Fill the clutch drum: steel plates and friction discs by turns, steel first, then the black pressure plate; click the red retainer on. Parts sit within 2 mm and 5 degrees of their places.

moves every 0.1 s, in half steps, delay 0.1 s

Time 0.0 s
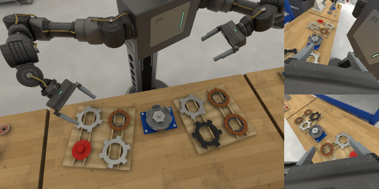C561 R444643313570566471461501408110e373609393 L570629377416550479474497597110e666628429

hold
B496500496
B485500484
B470501468
R490498510 B457502453
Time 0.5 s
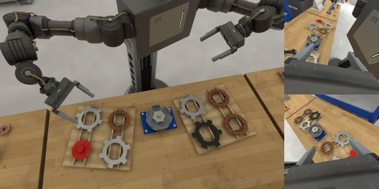C561 R439643317568566469458501409110e371609397 L567629378415550481477497597110e665628429

L489494511 B447503443
L493496507 B441503437
B439504436
R506498500 B441503438
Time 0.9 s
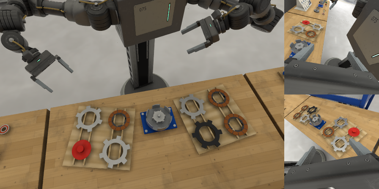C561 R407643353563566458443501418110e356609439 L543628391414550496493497600110e651628423

B446503444
R503498500 B457502456
B470501468
B485501485
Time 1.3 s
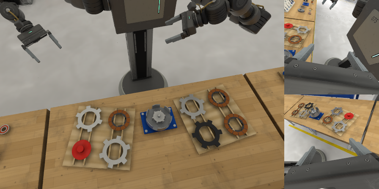C561 R385642391555565448431500427110e347609486 L525628407414550509509498600110e636628421

R509502486 L509504489
R507502487 L507504490
hold
hold
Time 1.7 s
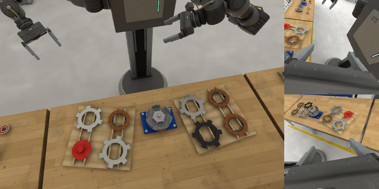C561 R385643392554566448430501428110e347609493 L525629406414550510510497599110e633628421

hold
hold
hold
hold
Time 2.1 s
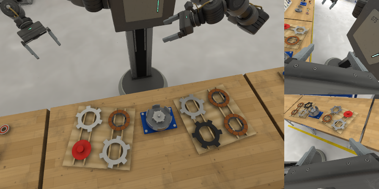C561 R384643393554566448430501428110e347609493 L524629407414550510510497599110e633628421

hold
hold
R506506486501506501500 L520508489501494496500 B500500500
R515512466504514501500 L544516471503486492500
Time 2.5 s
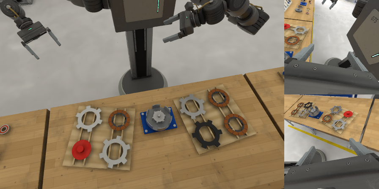C561 R384643393554566448430501429110e347609493 L525629407414550510510497599110e633628421

R525522445508522503500 L573528451504476487500
R528526434508528503460 L590536440507468485460
R531532428508530506460 L598544435509464483460
R529532430507532504460 L598546435506464483460
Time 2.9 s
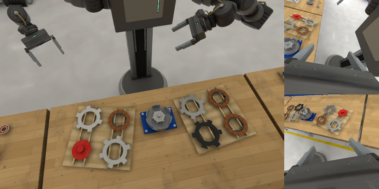C561 R388647382544569443420503440109e344608484 L539635397418557498493493599103e639627428

R529536430507532504460 L596548435504464484460
R529538430506534503460 L596550435504464484460e529484550
R529538430506534503473 L597550436506462486469e526482544
R528540431504534501500 L598552438504462487500e522490540
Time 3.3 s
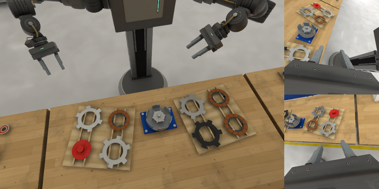C561 R394654368530573439409503459051e341609465 L558644385427566482468491595045e646626438

R528542431503532503500 L595554437503462489500
R526544432503532503500 L595556437502462490500
R528544434501532504500 L593558437502460490500
R526544435500534503500 L593560440500460492500
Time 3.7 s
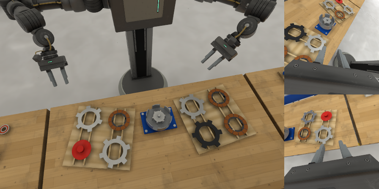C561 R399663354515575436402503480046e342614441 L577654372438571466445492583036e649625445

R525546437500534503500 L591562442499460493500
R523548438500534503500e549530385 L591562442499460493500
R523552441499532501500e556520397 L588566442497460494500
R523552441497534503500e562510397 L587568443496460496500
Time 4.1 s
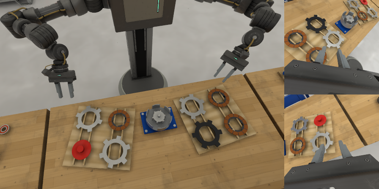C561 R404672342499575434400501503046e350621417 L595667361453574451424495565036e650629449

R520556444497534503500e563508405 L584572446494460497500
R522552445494532503500e568500412 L580570447493462496500
R516550456494528503500e562502429 L567568457494468497500
R512542466496522501500e553498445 L550556465496476499500
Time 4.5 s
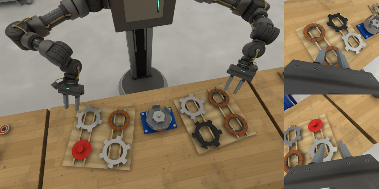C561 R409683331484573434403500524046e362623399 L611681350469573439410499544036e650635451

R509532477e530494468 L533538476496486499500
R506522486 L517526486
L509512494
R500504500500500500500
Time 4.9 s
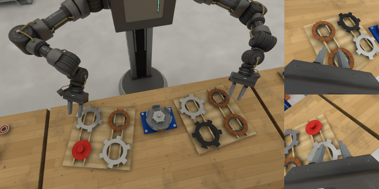C561 R411688326478572434405500531046e370622391 L617688346475572435407500537036e649639451

hold
hold
R496520513e497500506
R493540524e491504508
R493546524e491508508
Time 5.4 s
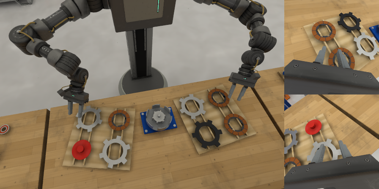C561 R410690327478572434405500532046e370623391 L618689346475572435407500536036e649639451

R497540517500498500500
R499532507
R499528504 L500500500
R500522500
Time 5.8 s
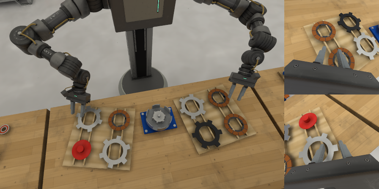C561 R409698330479572434405500531046e368625393 L618689346475572435407501536036e649639451

R500516500
R500508500
R499504501500500500492
R497500503
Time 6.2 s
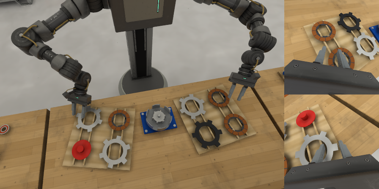C561 R409701330479572434405500531046e368627393 L617689346475572435407501536036e649639451

R494500503
hold
R496502501
hold
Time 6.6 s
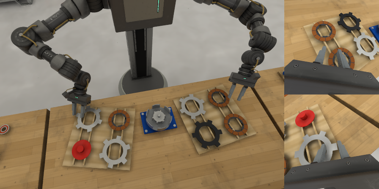C561 R409702331479572434405500531038e367627394 L618689346475572435407500536036e649639451

R500504500
hold
R500502500
hold
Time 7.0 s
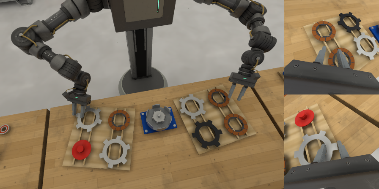C561 R409702331479572434405500531038e367627394 L618689346475572435407501536036e649639451

hold
R500498500500500500462
hold
hold
R500500500
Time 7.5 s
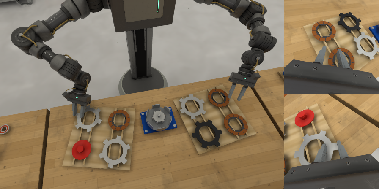C561 R408702331479572434405500531034e367627394 L618689346475572435407500536036e649639451

R503488500
R510468502
R533444502500496500500
R562434506501488501500e543444455
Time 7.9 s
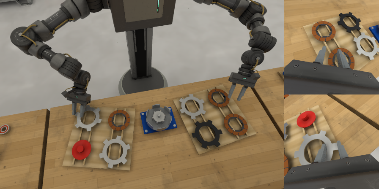C561 R410699331479572434405500531034e368626393 L617688346475572435407501536036e649639451

R588434507501482501500e564422440
R602444507501480504500e584410435
R607456510501480504500e598410438
R612464508500480503500e611406442
